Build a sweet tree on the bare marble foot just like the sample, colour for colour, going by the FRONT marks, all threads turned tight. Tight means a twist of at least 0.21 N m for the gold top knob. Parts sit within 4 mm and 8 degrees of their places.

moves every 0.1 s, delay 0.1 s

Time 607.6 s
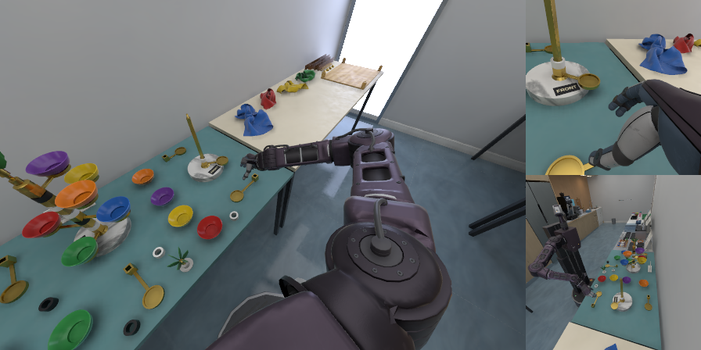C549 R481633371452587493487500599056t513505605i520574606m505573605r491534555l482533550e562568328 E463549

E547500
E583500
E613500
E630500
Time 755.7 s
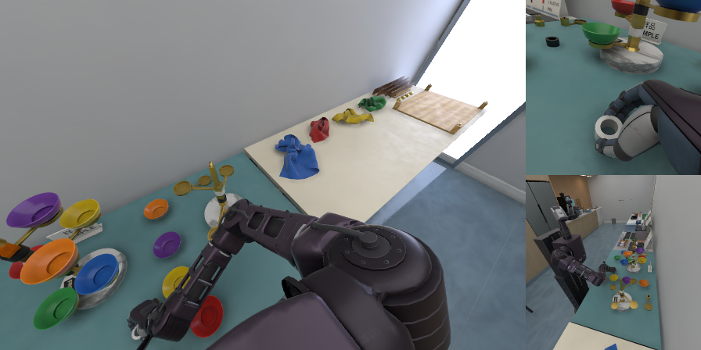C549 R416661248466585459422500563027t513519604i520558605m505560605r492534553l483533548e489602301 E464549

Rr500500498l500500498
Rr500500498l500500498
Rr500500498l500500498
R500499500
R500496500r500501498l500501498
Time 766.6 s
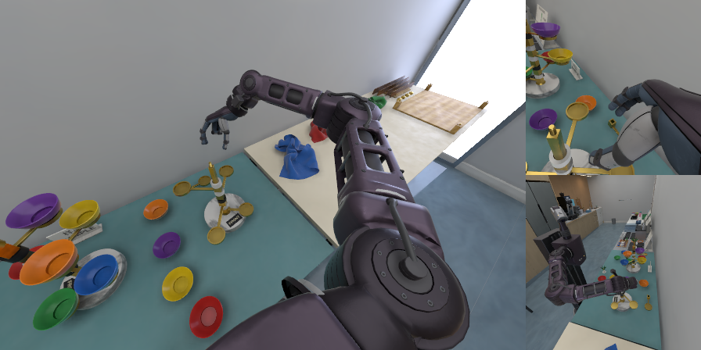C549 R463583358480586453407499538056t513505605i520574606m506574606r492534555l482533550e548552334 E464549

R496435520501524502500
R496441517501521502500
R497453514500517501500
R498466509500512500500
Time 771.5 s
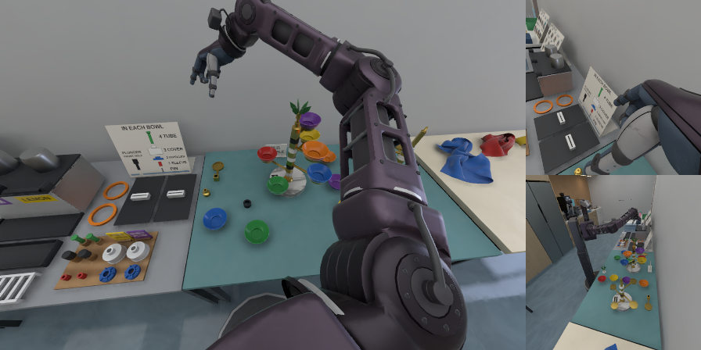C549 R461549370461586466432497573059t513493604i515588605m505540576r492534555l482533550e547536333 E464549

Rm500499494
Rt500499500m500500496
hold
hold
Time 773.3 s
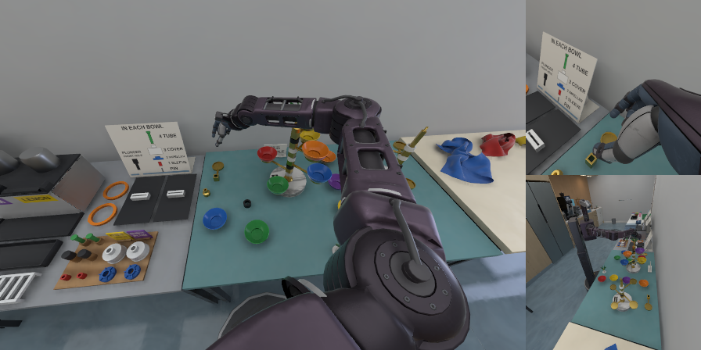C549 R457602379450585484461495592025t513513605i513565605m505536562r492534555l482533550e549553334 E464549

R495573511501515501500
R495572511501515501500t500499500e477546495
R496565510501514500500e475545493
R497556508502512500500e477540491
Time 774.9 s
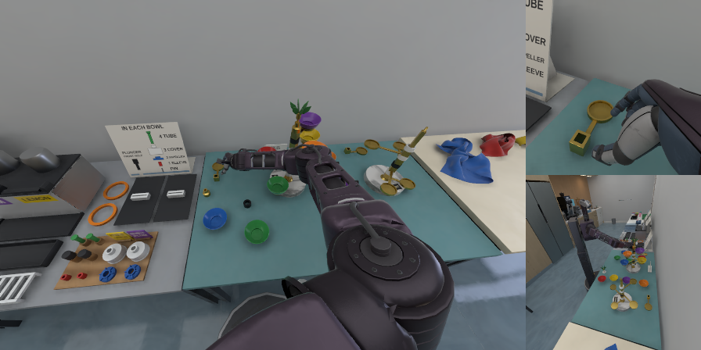C549 R455644386447585500489493599028t513511605i513568605m505536562r492534555l482533551e533582330 E464549

R500499500
hold
hold
R497503498t500503500i500498500l500500499
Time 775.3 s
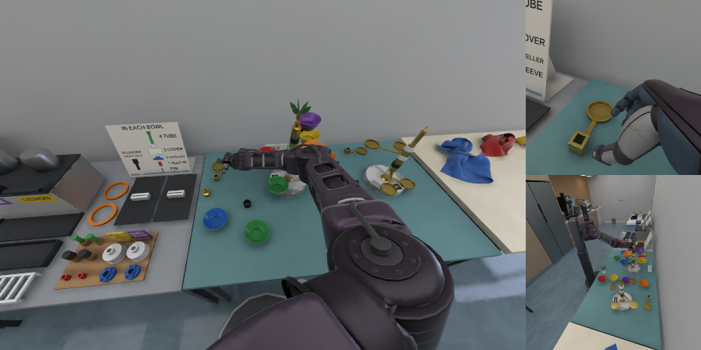C549 R455644386447585500489493599028t513511605i513568605m505536562r492534555l482533551e533582330 E464549

R494509498t500509499i500492499m500500499r500500499
R489518497501500500500t500503500i500497500m500500501r500499500
R485524497t501509499i501491499m500500499r500500499l501500499
R484526497t500498500i500501500m500500501r500500501l501500500
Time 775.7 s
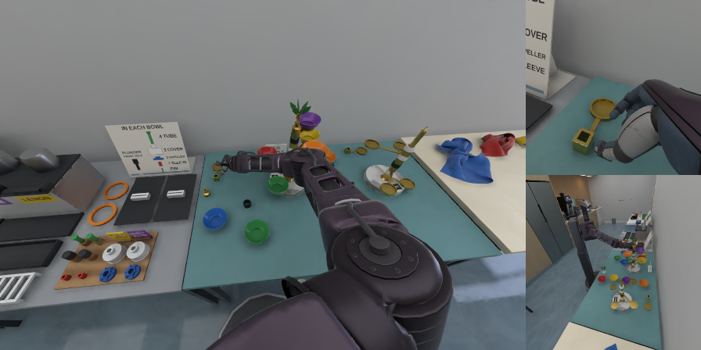C549 R452649386447585500489493599021t513516604i513563605m505536562r492533555l482533550e530584329 E464549

R484525497
R487521497i499504501l500500501
R489517497
R493510498
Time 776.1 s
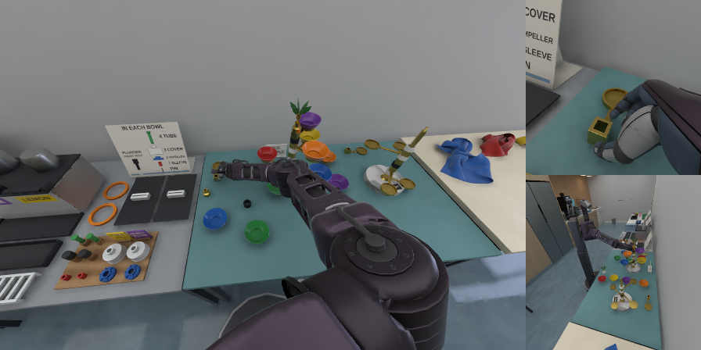C549 R447658385447585500489493599022t513515604i513564605m505536562r492534556l482533550e521590325 E464549

R495506499
hold
hold
hold
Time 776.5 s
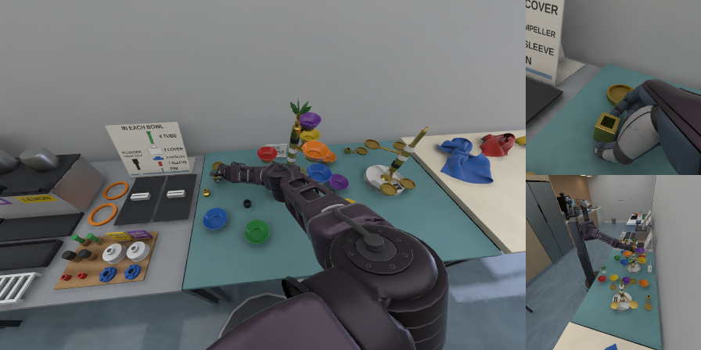C549 R446660385447585500489493599023t513515604i512564606m505536562r492534556l482533550e516592323 E464549

Rt500505501i500494500
hold
Rt500505500i500494500
Rt500506500i500493500
Rt500506500i500494500
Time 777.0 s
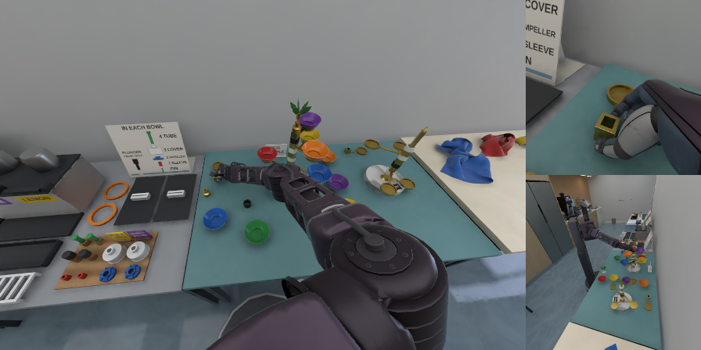C549 R446660385447585501489493599016t513519605i513558606m505536562r492534556l482533550e516592323 E464549

Rt500501500i501493500
Rt500507498i501491498
Rt502521492i504478491m500500498r500500498l500500498
Rt504534485i506469483m500500497
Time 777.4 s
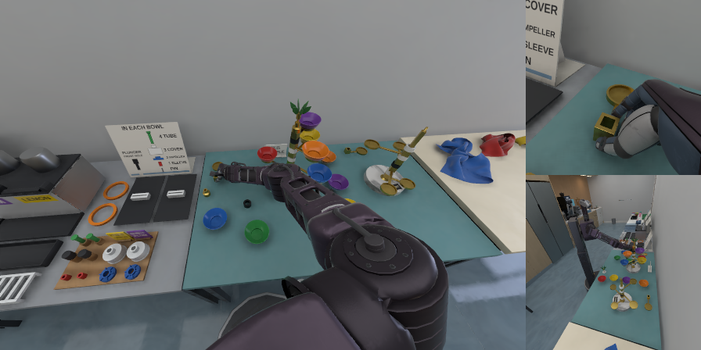C549 R446660385447585501489493599011t513522605i514553606m505536562r492534555l482533550e516592323 E464549

Rt504537482i506467480r500500497l501500498
Ri505466480m500500497l501501498
Rr500500498
R500499499t506535483m500500497r500500498l500500498
Rr500500498l500500498
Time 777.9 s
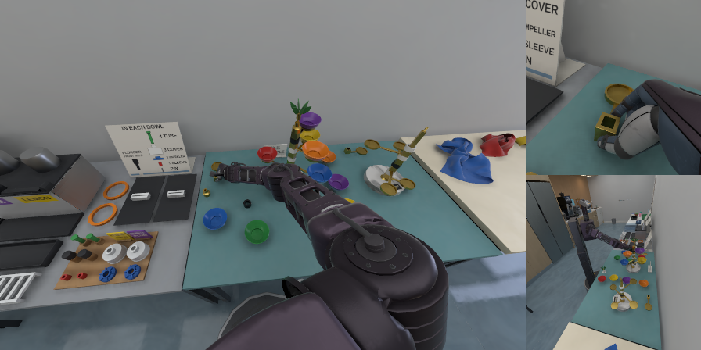C549 R445660385447585500489493599009t512523604i513553606m505537558r492534552l483534547e516592323 E464549

hold
Rm500500498r500500498l500500498
R500497498
R500493498
R500484499t505536482m500501498r500501498l500501499
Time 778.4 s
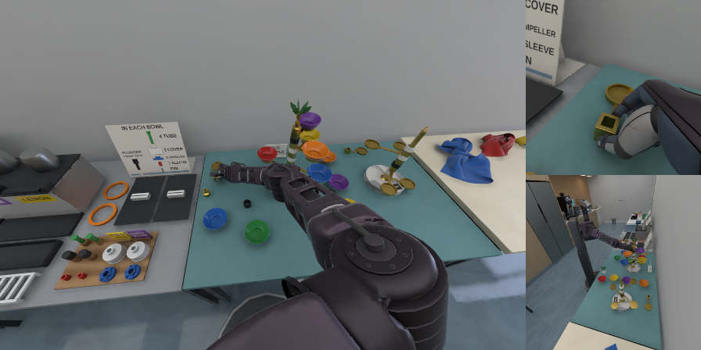C549 R445660385447585500489493599009t512523604i513553606m505537555r492534549l482533544e516592323 E464549

R500475500
R500463500e520479514
R500452499e523472517
R500442498e525467517
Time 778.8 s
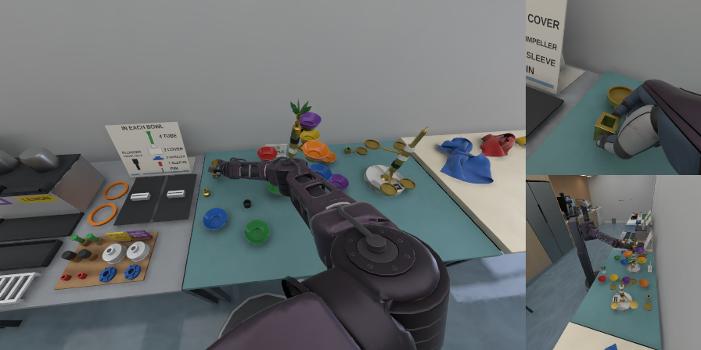C549 R445651385447585501490493599010t513523604i513553605m505538553r492534548l482534543e523585328 E464549

R500435498e523464516
R500431499m500500499r500501499l500501499e520462514
R500428499e517461512
R500428499e515462509
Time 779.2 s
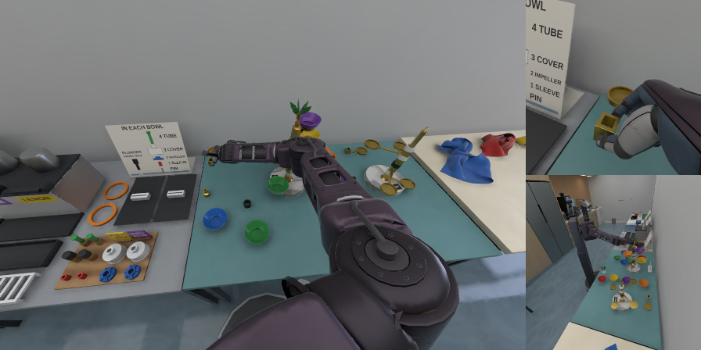C549 R446630385447585501490493599010t513523604i513553605m505538553r492535547l482535543e529575333 E464549

R499426499e511464507
R499426499e509464505
R499426499e505464504
R500427498e503464503
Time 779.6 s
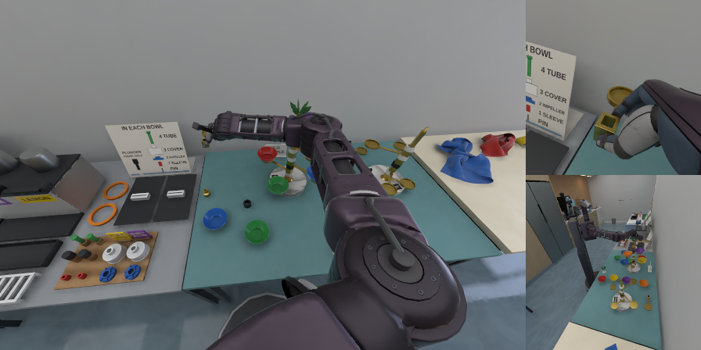C549 R446604385447585501490493599010t513523604i513553605m505538552r492535547l482535542e534562335 E464549

R500427498e501467501
R500427498e498468500
R499427499e496467498
R499431499e494468497
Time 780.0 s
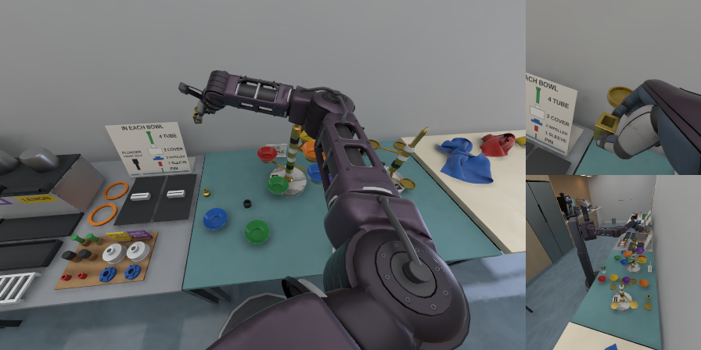C549 R446578385447585500490493599010t514523604i513553605m505538552r492535547l482535542e535550336 E464549

R500437498e491470497
R500450498
R500464498
R499478498
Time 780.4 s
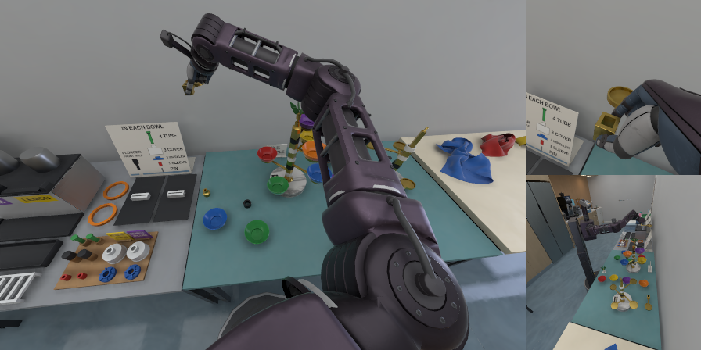C549 R446553385447585500489493599010t514523604i513553605m505538552r492535547l482535542e531537335 E464549

R499489498
hold
hold
hold
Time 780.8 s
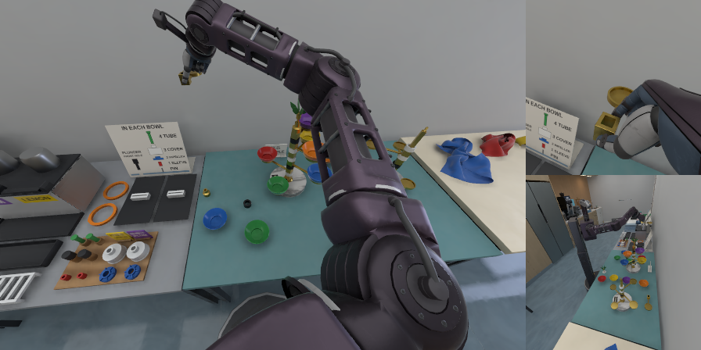C549 R445549385447585500489493599010t514523604i513553605m505538552r492535547l482535542e530536335 E464549

hold
hold
R500499498
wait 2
Rt503535483r499501500 B500499497
B498495487
B496489472
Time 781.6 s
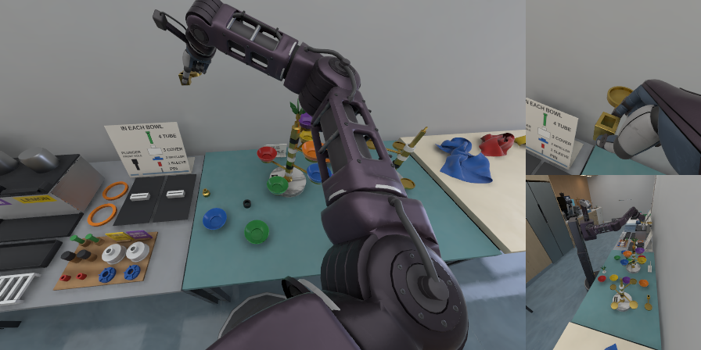C549 R446549385447585500489493599010t513523604i513553605m505538552r491536547l482535542e530536335 E464549

B494483456
B493478443
B491474434
B490471427
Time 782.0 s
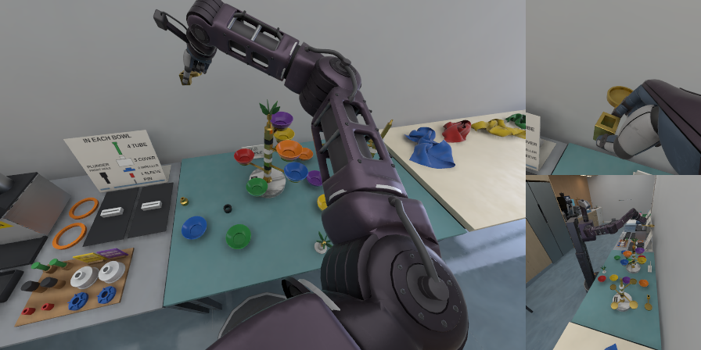C549 R446549385447585500489493599010t513523604i513553605m505538552r491536547l482535542e527536334 E465549

R500498497 B489470423
B489471423
B489472427
B491475434
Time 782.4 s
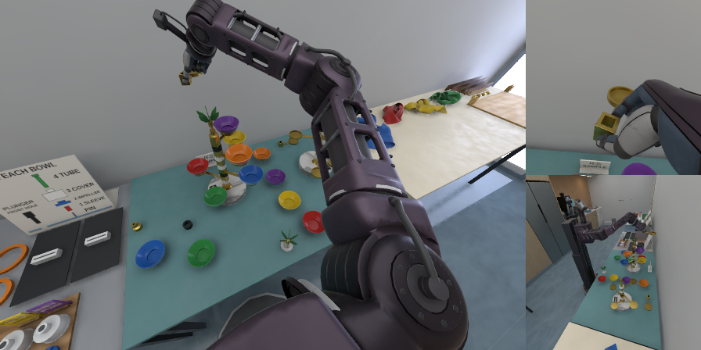C550 R446549385447585500489493599010t513523604i513553605m505538552r491536547l482535542e526536334 E464549

B492478444
B494483456
B496489471
B499495486
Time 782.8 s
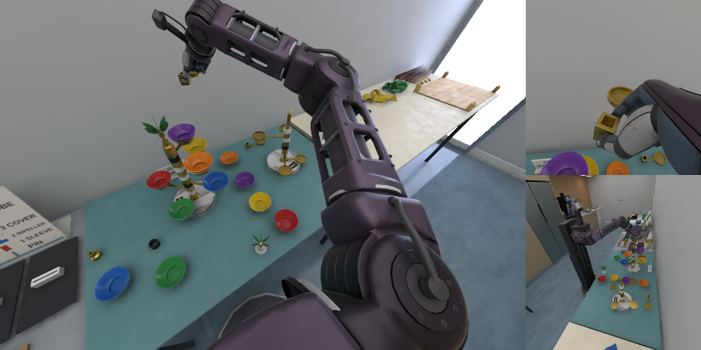C550 R445549385447585500489493599010t513523604i513553605m505538552r491536547l482535542e528536334 E464549

R497499497501500500500
hold
hold
hold
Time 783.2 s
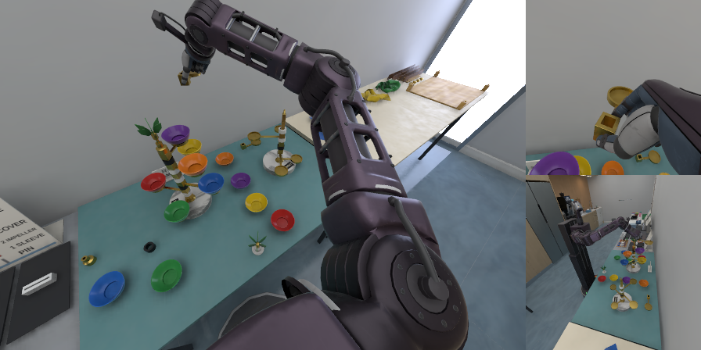C549 R445549385447585501489492599010t513523604i513553605m505538552r491536547l482535542e531536335 E465549

hold
hold
hold
R506501500
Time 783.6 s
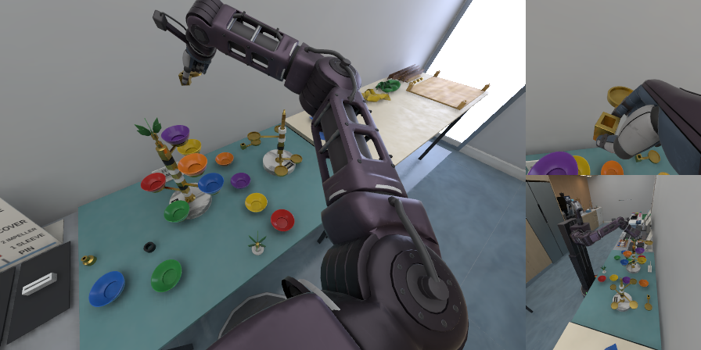C549 R445549385447585501489493599010t513523604i513553605m505538552r491536547l482535542e531536335 E464549

R516504503
R530509508500501500500
R542513512500502500500
R554518516500503500500
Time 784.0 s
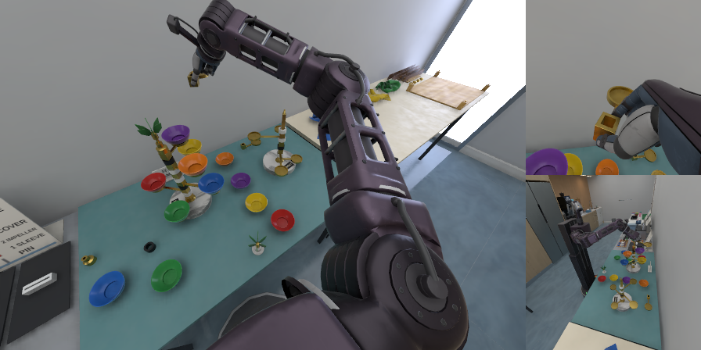C549 R453552387447585501490493599010t513523604i513553605m505538552r491536547l482535542e535538335 E464549

R563520518500503500500
R566522519500503500500e548514490
R567522519e546512487
R567522519500503500500e543512485
